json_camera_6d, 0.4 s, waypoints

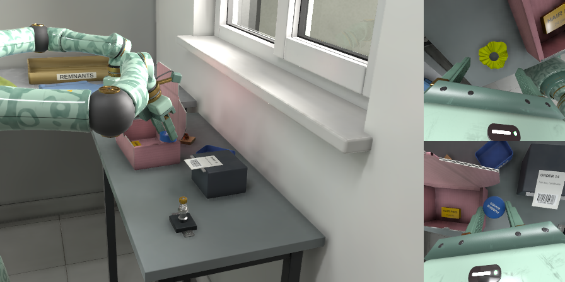R -122 -24 1265, 29 73 62, 66 31 -68, 46. L -306 -101 1553, -4 93 38, -35 34 -87, 100. Base. Camera 1345, 4 -92 -38
{"right": {"position": [-0.122, -0.024, 1.265], "rotation": [0.692, -0.605, 0.393, 0.661, 0.314, -0.681], "gripper": 0.046}, "left": {"position": [-0.306, -0.101, 1.553], "rotation": [0.936, 0.164, -0.312, -0.351, 0.340, -0.873], "gripper": 0.100}, "base": [0.000, 0.000, 0.000]}

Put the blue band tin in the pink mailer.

{"right": {"position": [-0.187, -0.076, 1.403], "rotation": [0.688, -0.642, 0.337, 0.635, 0.310, -0.707], "gripper": 0.043}, "left": {"position": [-0.306, -0.101, 1.552], "rotation": [0.937, 0.164, -0.310, -0.348, 0.342, -0.873], "gripper": 0.100}, "base": [0.000, 0.000, 0.000]}
